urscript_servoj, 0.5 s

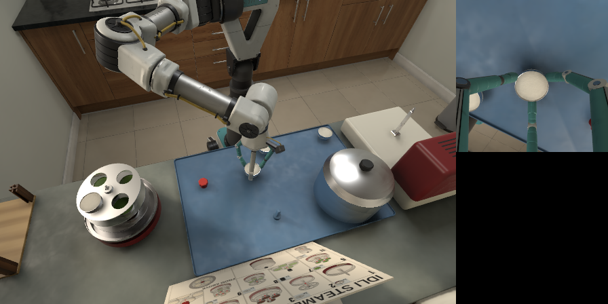R joints 107 46 -118 100 -83 71 -39, 513 -185 40, 0 0 -100, -2 -100 0, 48, tips 0 -31 199, 26 15 199, -26 15 199. Torso joints 339. Base. Camera 922 -424 734, -58 21 -79, 36 93 -1
servoj([1.8670, 0.8079, -2.0566, 1.7371, -1.4531, 1.2463, -0.6774])
rq_move(184)
set_thumb([0.000, -0.031, 0.199])
set_index([0.026, 0.015, 0.199])
set_middle([-0.026, 0.015, 0.199])
set_torso([0.339])
set_base([0.000, 0.000, 0.0000])

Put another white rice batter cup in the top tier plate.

servoj([2.0248, 0.9543, -2.0275, 1.7664, -1.3723, 1.4122, -0.8032])
rq_move(206)
set_thumb([0.000, -0.023, 0.198])
set_index([0.016, 0.009, 0.197])
set_middle([-0.016, 0.010, 0.197])
